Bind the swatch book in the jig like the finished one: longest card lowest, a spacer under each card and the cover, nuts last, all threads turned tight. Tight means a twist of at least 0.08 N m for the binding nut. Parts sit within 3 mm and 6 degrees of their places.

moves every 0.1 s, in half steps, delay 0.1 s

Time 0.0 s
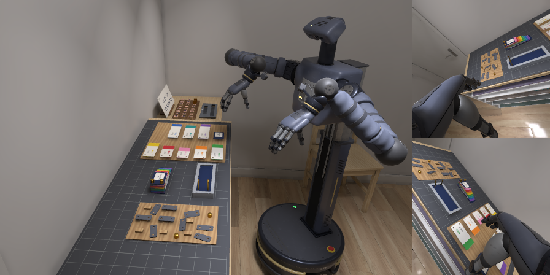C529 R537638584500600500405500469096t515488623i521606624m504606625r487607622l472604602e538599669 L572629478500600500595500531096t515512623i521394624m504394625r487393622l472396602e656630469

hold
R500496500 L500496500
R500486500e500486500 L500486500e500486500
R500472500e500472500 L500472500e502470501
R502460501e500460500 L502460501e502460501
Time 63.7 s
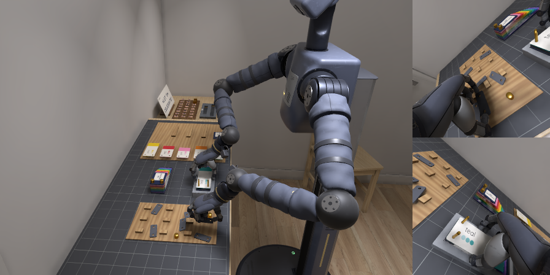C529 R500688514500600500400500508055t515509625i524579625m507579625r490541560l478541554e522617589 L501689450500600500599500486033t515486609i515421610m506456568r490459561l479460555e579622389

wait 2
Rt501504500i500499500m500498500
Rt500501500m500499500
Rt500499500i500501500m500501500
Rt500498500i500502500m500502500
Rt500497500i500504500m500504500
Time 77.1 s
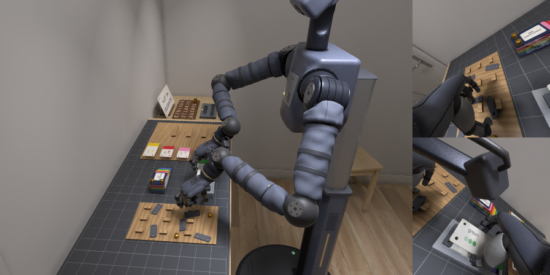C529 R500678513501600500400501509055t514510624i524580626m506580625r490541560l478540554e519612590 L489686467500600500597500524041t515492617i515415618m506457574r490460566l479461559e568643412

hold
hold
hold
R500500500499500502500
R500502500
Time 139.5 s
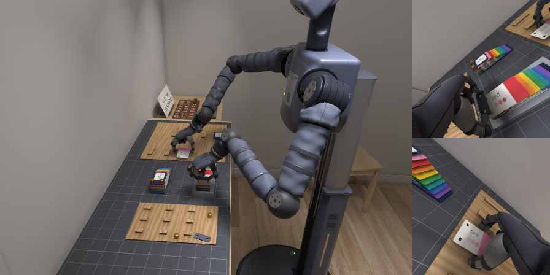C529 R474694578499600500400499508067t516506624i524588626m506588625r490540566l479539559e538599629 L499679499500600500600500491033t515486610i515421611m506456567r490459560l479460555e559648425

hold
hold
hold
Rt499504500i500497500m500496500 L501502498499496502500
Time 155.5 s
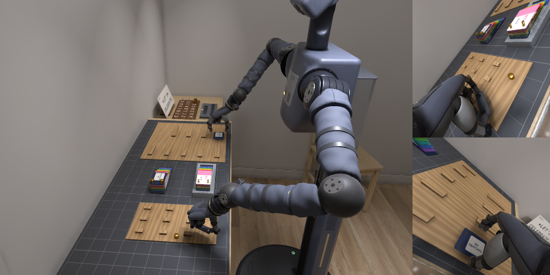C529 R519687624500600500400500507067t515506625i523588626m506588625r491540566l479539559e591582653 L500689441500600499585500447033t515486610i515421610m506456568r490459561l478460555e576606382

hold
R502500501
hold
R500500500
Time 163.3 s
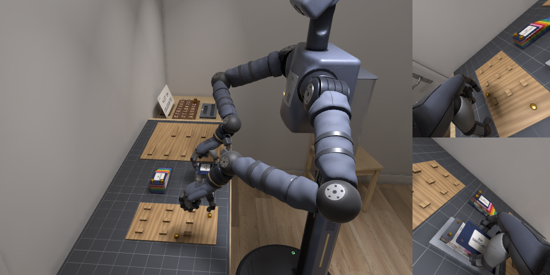C529 R501677514500600500400500505055t515511624i523581625m506580626r490541561l478540555e519610592 L495670443500600500600500493041t515491617i515415618m506456574r490460566l479461559e576612384

R496506482
hold
R501500498
R500500500
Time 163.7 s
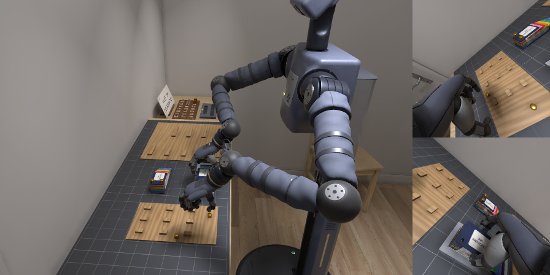C529 R500678509500600500400500505055t515511624i523581625m506580626r490541561l478540555e518612586 L495670443500600500600500493041t515491617i515415618m506456574r490460566l479461559e576612384

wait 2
R499502502
R499504502501500498500
R502506501
R502506501
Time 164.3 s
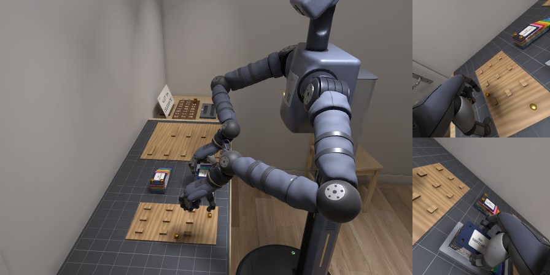C529 R499679509500600500400500505055t515511624i523581625m506580626r490541561l478540555e518612586 L495670443500600500600500493041t515491617i515415618m506456574r490460566l479461559e576612384

R500506500
R500506500
hold
R500502500
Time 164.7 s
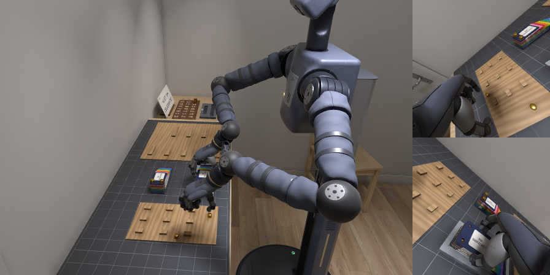C529 R500680509501600500400501505055t515511624i523581625m506580626r490541561l478540555e519613586 L495670443500600500600500493041t515491617i515415618m506456574r490460566l479461559e576612384

hold
hold
hold
R502502501499498502500
R502508501
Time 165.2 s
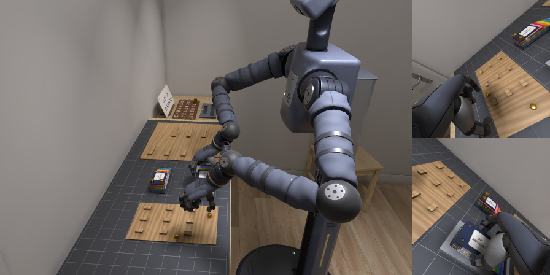C529 R500681509500600500400500505055t515511624i523581625m506580626r490541561l478540555e519613586 L495670443500600500600500493041t515491617i515415618m506456574r490460566l479461559e576612384

R500510500
R500506500
hold
hold
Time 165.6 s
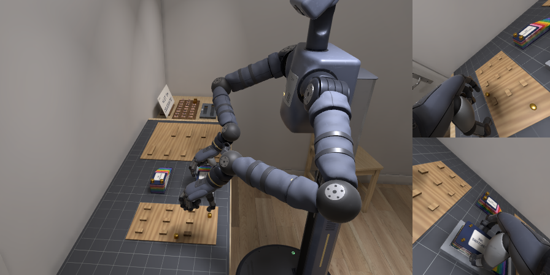C529 R500682509500600500400500504055t515511624i523581625m506580626r490541561l478540555e519614586 L495670443500600500600500493041t515491617i515415618m506456574r490460566l479461559e576612384

Rt500503500m500498499
Rt500499500i500499500m500499500
Rt500498500i500502500m500502500
Rt500497500i500503500m500503500
Rt500496500i500505500m500504500
Rt500496500i500505500m500507500r500500501l500500501
Rm500505500r500500502l500500502
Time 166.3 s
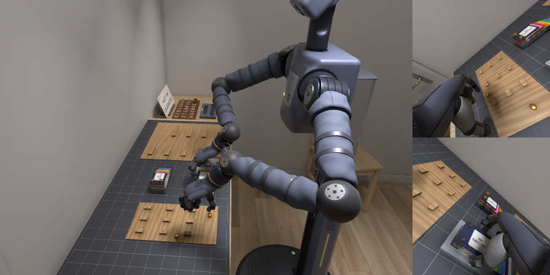C529 R500682509500600500400500504061t515508624i523584625m506583626r490541561l478540555e519614586 L495670443500600500600500493041t515491617i515415618m506456574r490460566l479461559e576612384

Rt500499500
Rr500500502l500500502
Rr500500502
Rr500500502
Rr500500502l501500501
Re509512505
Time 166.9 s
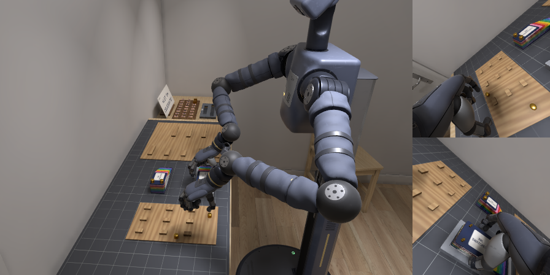C529 R500682509500600500400500504068t515505624i523588625m506588626r490541564l478540558e519614586 L495670443500600500600500493041t515491617i515415618m506456574r490460566l479461559e576612384

Re528544511
R500500500l500499501e542564514
Re549570512
Re552568507
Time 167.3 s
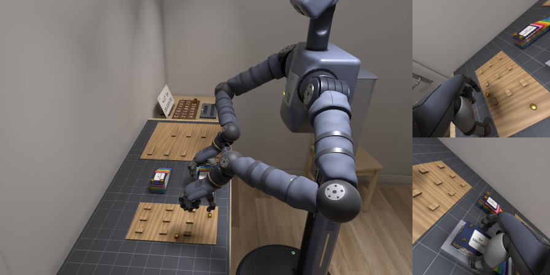C529 R500682508500600500400500504068t515505624i523588625m506588626r490541566l479540559e524622588 L495670443500600500600500493041t515491617i515415618m506456574r490460566l479461559e576612384

Re557566500
Re559562494
Re560558491
Re562556485
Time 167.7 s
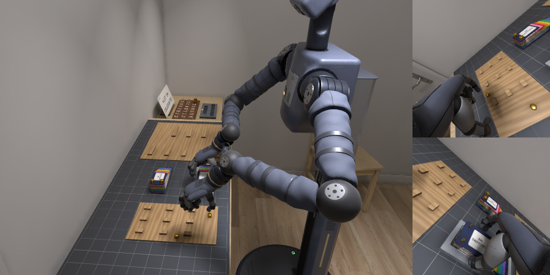C529 R500682509500600500400500504068t515505624i523588625m506588626r490541566l478539559e537636588 L495670443500600500600500493041t515491617i515415618m506456574r490460566l479461559e576612384

Re564554479
Re561548474
R500494500
R500486500e511508493
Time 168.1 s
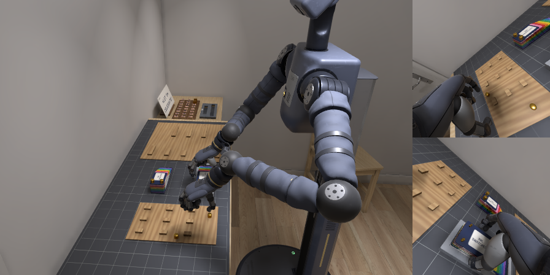C529 R500682509500600500400500504068t515505624i523588625m506588626r490541566l478539559e550648584 L495670443500600500600500493041t515491617i515415618m506456574r490460566l479461559e576612384

R500480506e502500501
R502476513
R501480528498486499500
R504490539500468500500
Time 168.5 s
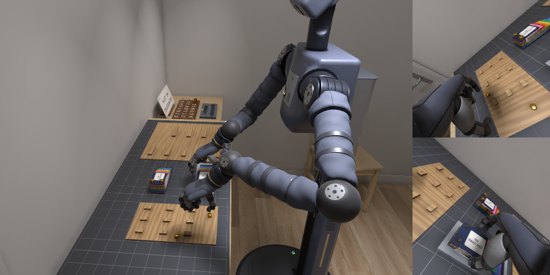C529 R500678510500600500400500504068t515505624i523588625m506588626r490541566l478539559e551648584 L495670443500600500600500493041t515491617i515415618m506456574r490460566l479461559e576612384

R506496546500452500500
R505500548500442500500
R503502547498438499500e498448601
R504502546498438499500
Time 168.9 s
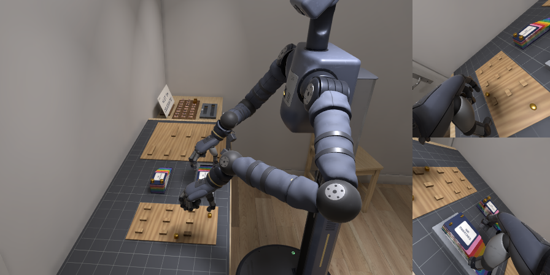C529 R501677519500600500404500471068t515505624i523588625m506588626r490541566l478539559e552643602 L495670443500600500600500493041t515491617i515415618m506456574r490460566l479461559e576612384

R504502546500436500500
R504502544500436500500
R504502546499438497500
R504504546499438497500
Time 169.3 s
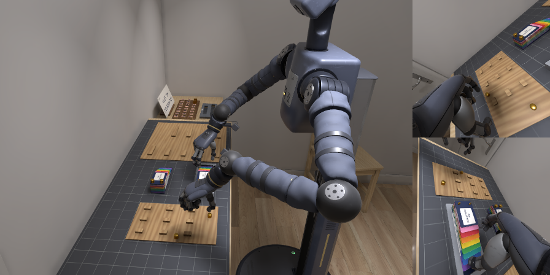C529 R501677529500600500429500430068t515505624i523588625m506588626r490541566l478539559e551630620 L495670443500600500600500493041t515491617i515415618m506456574r490460566l479461559e576612384

R503504547500436500500
R503502547500438500500
R502504545500444500500
R502510543500452500500
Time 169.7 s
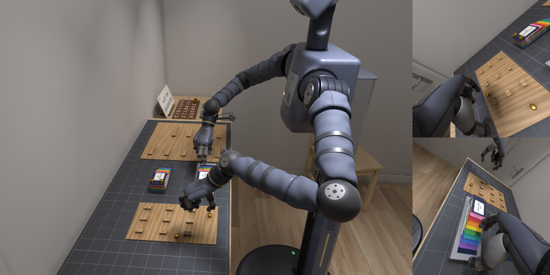C529 R502678540500600500469500405068t515505624i523588625m506588626r490541566l478539559e549617629 L495670443500600500600500493041t515491617i515415618m506456574r490460566l479461559e576612384

R503520535498470499500
R502530524499488497500
R502532513
R503528505
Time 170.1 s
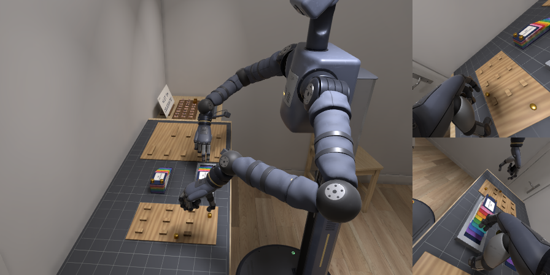C529 R503682547500600499492499400068t515505624i523588625m506588626r490541566l478539559e550615631 L495670443500600500600500493041t515491617i515415618m506456574r490460566l479461559e576612384

R502520501
R500514500
R501510498
R500510500
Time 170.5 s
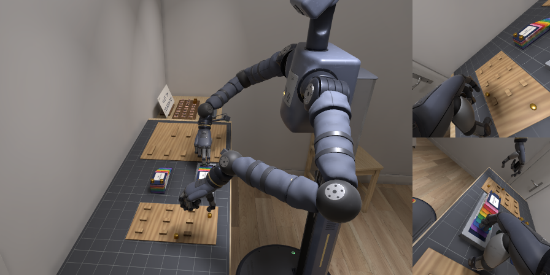C529 R503687548501600500492500400068t515505624i523588625m506588626r490541566l478539559e551617630 L495670443500600500600500493041t515491617i515415618m506456574r490460566l479461559e576612384

R500512500
R499512502
R499510502502500501500
hold
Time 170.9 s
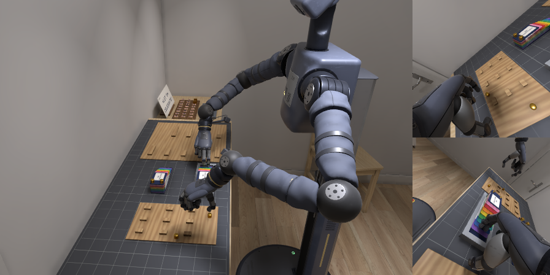C529 R503688547500600499493499400067t515505624i523588625m506587625r490541566l478539559e551618630 L495670443500600500600500493041t515491617i515415618m506456574r490460566l479461559e576612384

R501510504
R501510504m500502501
hold
Lt501502501i501497502m500500503
Lt502508505i503491506m499496520
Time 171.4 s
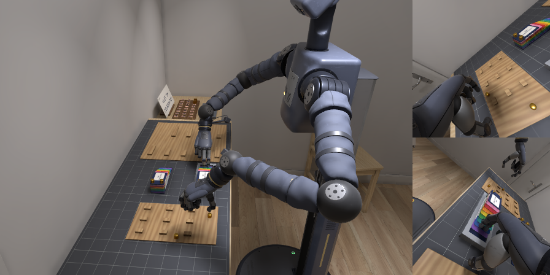C529 R503688547499600499493498400067t515505624i524588625m506587625r490541566l478539559e551618630 L495670443500600500600500493041t515491617i515415618m506456574r490460566l479461559e576612384

Ri500501501m500502502 Lt501514506i504487506m499481540
Lt499516504i507485503m500451544
Rm500503501 Lt498512501i506492501m501443528
Rm500503501 Lt500506500m501463509
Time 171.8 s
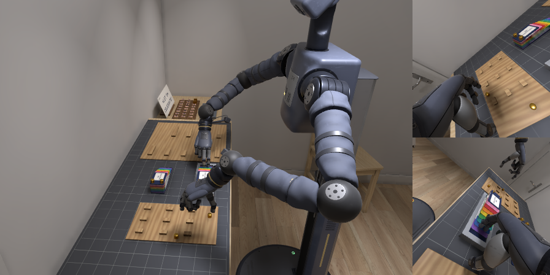C529 R503688547499600498493498400067t515505624i524588626m506588625r490541566l478539559e551618630 L495670443500600500600500493073t516505623i519399625m505436616r490460566l479461559e576612384

Lt500503500i502498500m501481501
Lm500493500
Ri500500499
Lt500487501i500512501m500511499
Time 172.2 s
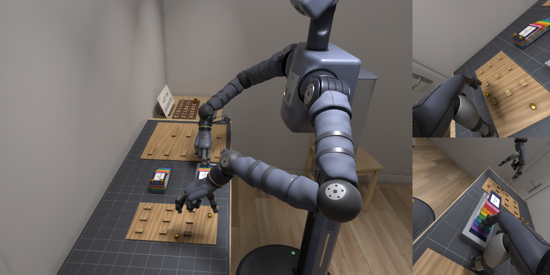C529 R503688548499600498493498400068t515505624i524588626m507588625r490541566l478539559e551618630 L495670443500600500600500493096t515512623i524394624m506395626r490460566l479461559e576612384

Rm499503501 Lt500483501i500515501
Lt500486501i500513500m500512500
Lt500488500i500511500m500513500
Lt500486500i500512500m500512500
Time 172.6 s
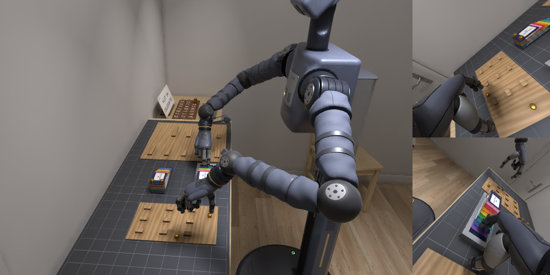C529 R503688548499600498493498400068t515505624i524588625m506588625r490541566l478539559e551618630 L495670443500600500600500493075t515497624i524409625m506406625r490460566l479461559e576612384

Lt500487500i500512500m500512500
Lt500489500i500512500m500512500
Lt500491500i500512500m500512500
Rm500504502 Lt500492500i500505500m500510500
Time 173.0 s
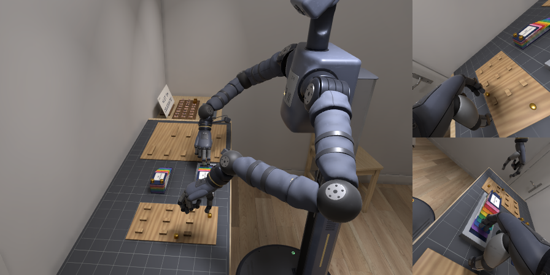C529 R503688548499600498493498400068t515505624i524588625m506588625r490541566l478539559e551618630 L495670443500600500600500493045t515482624i524424625m506422625r490460566l479461559e576612384

Lt500498500i500505500m500505500
Lt500497500i500502500m500503500
Lt500497499i500504499
Lt500498500i500501500
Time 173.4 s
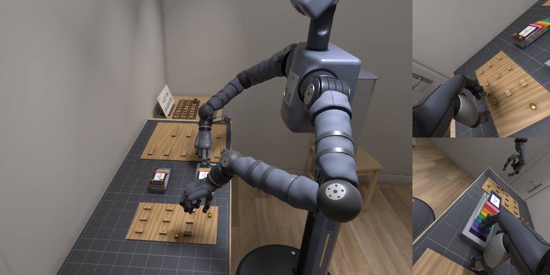C529 R503688548499600498493498400068t515505624i524588625m506588625r490541566l478539559e551618630 L495670443500600500600500493030t515476625i524432626m506431625r490460566l479461559e576612384

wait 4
Rm499505501
hold
L496502501
hold
hold
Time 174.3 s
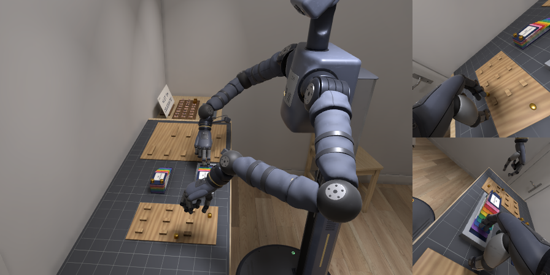C529 R503688548499600498493498400068t515505624i524588625m506588625r490541566l478539559e551618630 L495670443500600500600500493027t515474625i524432625m506432625r490460566l479461559e576612384

hold
L496500499
L490498499501500503500
L477492501503498509500
Rm500504501 L460484499504496518500e496500501
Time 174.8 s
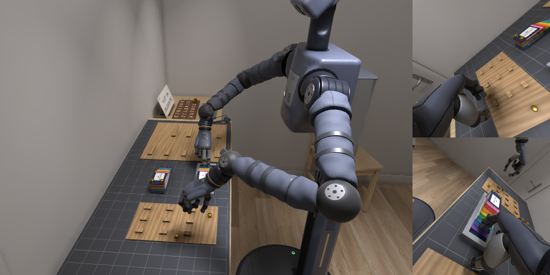C529 R503688548499600498493498400068t515505624i524588625m506588625r490541566l478539559e551618630 L493669443498600501600502493027t515474625i524432625m506432625r490460566l479461559e576612384

L448478499506498525500e496498499
L437468500508498532500e496502501
L431460504511500537500e495504503
L428450507511504542500e492504504
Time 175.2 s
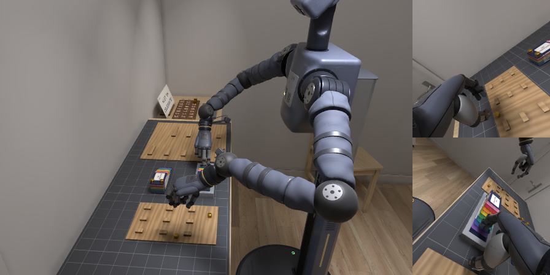C529 R503688548499600498493498400068t515505624i524588625m506588625r490541566l478539559e551618630 L481663444477597506597523495027t515474625i524432625m506432625r490460566l479461559e574613384

L429444512513510544500e492504504
L435440518514516545500e492506506
Rm500504502 L445438526513522544500e490506505
L457442534509528541500e487508506
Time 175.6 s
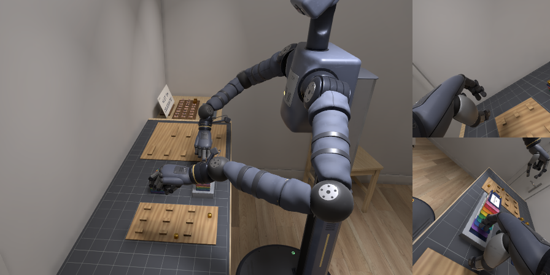C529 R503688548499600499493498400068t515505624i524588625m506588625r490541566l478539559e551618630 L465650447448583519583554491027t515474625i524432625m506432625r490460566l479461559e572613385

L470452539505534535500e487508506
L484468541499540527500e487508508
L498488544494544517500e487508508
L510508539489546507500e487508508
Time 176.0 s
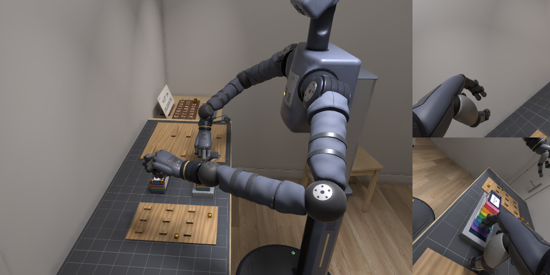C529 R503688548499600498493498400068t515505624i524588625m507588625r490541566l478539559e551618630 L459640457437569536563572471027t515474625i524432625m506432625r490460566l479461559e569614386

L518528529484546499500e487508508
Rm499505501 L523550518476544490500e485506508
L524560504472536482500e485504508
L525570487468530477500e485502506
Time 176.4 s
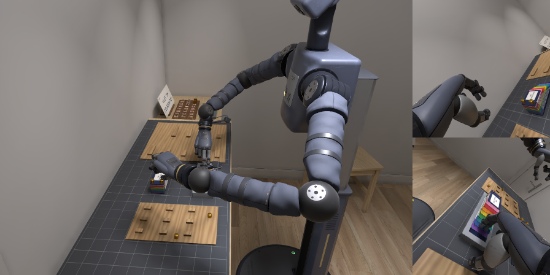C529 R503688548499600498493498400068t515505624i524588625m506588625r490541566l478539559e551618630 L465648463453577544551564443027t515474625i524432625m506432625r490460566l479461559e566616388

L526574473465524471500e485500506
L523574461466516470500e488500504
L520566454465510471500e488500504
L519558449465506471500e488500504
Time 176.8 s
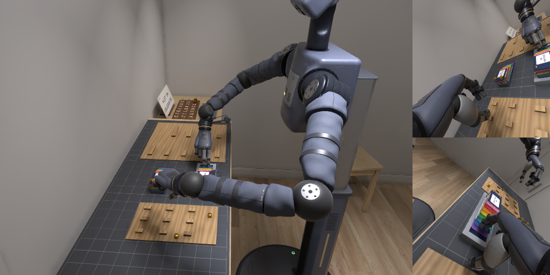C529 R503688548499600498493498400068t515505624i524588625m506588625r490541566l478539559e551618630 L471664455478593528551536422027t515474625i524433625m506432625r490460566l479461559e563616390

L515548448468500475500e491498503
L512540451473498478500e493498502
L510530459479498482500e493500502
L506520470483496488500e495500503
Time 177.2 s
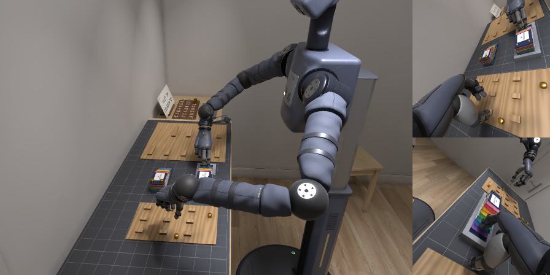C529 R503688548499600498493498400068t515505624i524588625m506588625r490541566l478539559e551618630 L476675444495600507555508417027t515474625i524433625m506432625r490460566l479461559e561616390

L504512482490498492500
hold
L498502499
Rm500504501
hold
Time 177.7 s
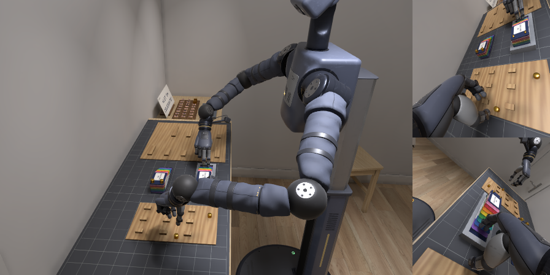C529 R503688548499600498493498400068t515505624i524588625m506588625r490541566l478539559e551618630 L477677440500600500556500417027t515474625i524433625m506432625r490460566l479461559e560616391

Rm500504502
L498510499
L501522498
L501534498
L501542498
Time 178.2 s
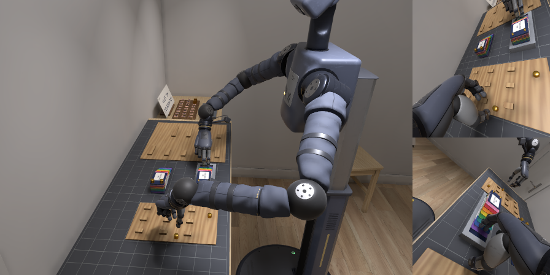C529 R503688548499600498493498400068t515505624i524588625m506588626r490541566l478539559e551618630 L477680440500600500556500417027t515474625i524433625m506432625r490460566l479461559e560617391

Rm500504501 L501546498
L499546497
L498542499
L498536499
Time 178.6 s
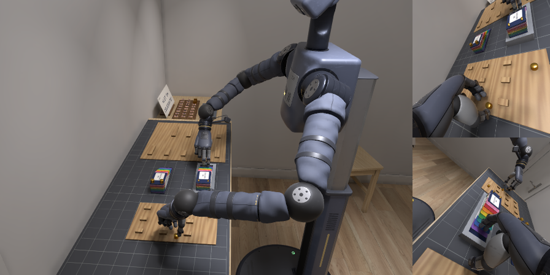C529 R503688548499600498493498400068t515505624i524588625m506588625r490541566l478539559e551618630 L477690439500600500556500417027t515474625i524433625m506432625r490460566l479461559e560621394

L500526500
L500516500
L498510499
hold
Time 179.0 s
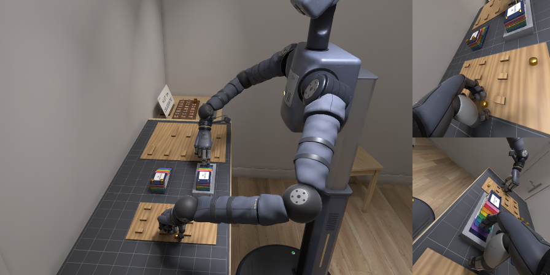C529 R503688548499600498493498400068t515505624i524588625m506588625r490541566l478539559e551618630 L477694439500600500556500417027t515474625i524433625m506432625r490460566l479461559e560623395

hold
Lt500498500i500502500m500501500
Lt500490500i500511500m500510500
Lt500497500i500502500m500501500
Lt500491498i499504499m500504499r500500499l500500499
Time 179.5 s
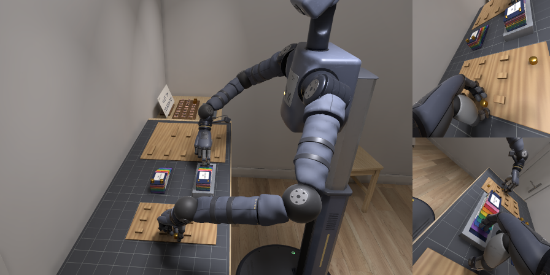C529 R503688548499600498492498400068t515505624i524588625m506588625r490541566l478539559e551618630 L477695439500600500556500417017t515470625i524438626m506437625r490460566l479461559e560624396

Rm499504501 Lt501487496i499506498m500506498r500500497l500500497
hold
Lr500500497l501500497
Lr500500497l501499498
